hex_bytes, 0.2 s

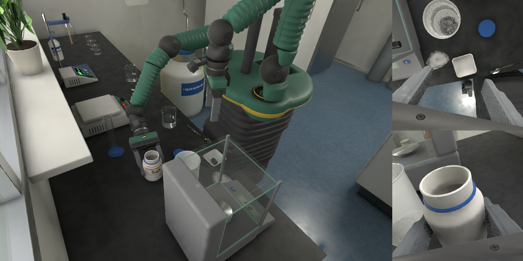R -127 708 595, 39 42 -82, -90 0 -43, 71. L 79 476 672, 0 100 0, -15 0 99, 78. Base. Camera 780, 3 65 76, 100 -5 0

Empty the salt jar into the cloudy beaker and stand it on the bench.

7227F386B80080080070B80080080080080080049F800800800
